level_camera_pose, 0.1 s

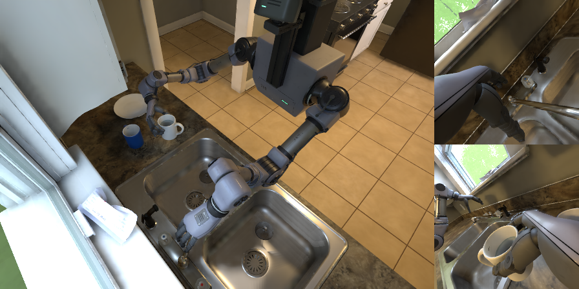R -217 822 761, 78 43 -46, -50 0 -86, 70, tips 14 2 125, 24 86 125, 5 88 125, -14 87 122, -39 100 104. L -52 768 273, 0 100 0, 91 0 41, 96, tips 15 12 123, 26 -106 124, 5 -106 126, -16 -106 122, -40 -102 103. Base. Camera 950, 1 78 62, 100 -1 0
R446706440578543454450500414070t500500500i500500500m500500500r500500500l500500500 L487692318500600500591500541096t500500500i500500500m500500500r500500500l500500500 B500500500

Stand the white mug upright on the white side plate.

R447706440578542454450500414055t506544494i498474496m500485498r500492499 L488692318500600500591500541096i500500501 B466501539
